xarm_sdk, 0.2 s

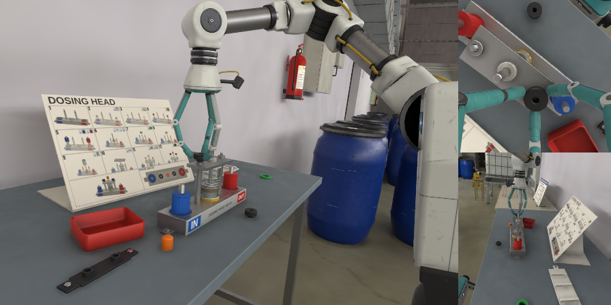R 524 -3 162, 0 -5 -100, -18 98 -5, 30, tips 0 -20 199, 20 12 200, -18 10 200. Base. Camera 113 584 308, 48 -85 -19, -86 -51 9
arm.set_servo_cartesian([524.0, -3.3, 161.9, -176.9, -0.3, -169.4])
arm.set_gripper_position(147)
arm.move_thumb(0.0, -20.3, 199.4)
arm.move_index(20.2, 12.2, 199.5)
arm.move_middle(-17.8, 10.5, 199.6)
base.move(0.0, 0.0, 0.0)

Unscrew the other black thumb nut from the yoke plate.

arm.set_servo_cartesian([523.8, -2.4, 161.8, -177.4, -1.8, -145.9])
arm.set_gripper_position(62)
arm.move_thumb(0.0, -11.3, 196.4)
arm.move_index(5.2, 3.2, 195.5)
arm.move_middle(-4.8, 3.5, 195.6)
base.move(0.0, -0.1, 0.0)
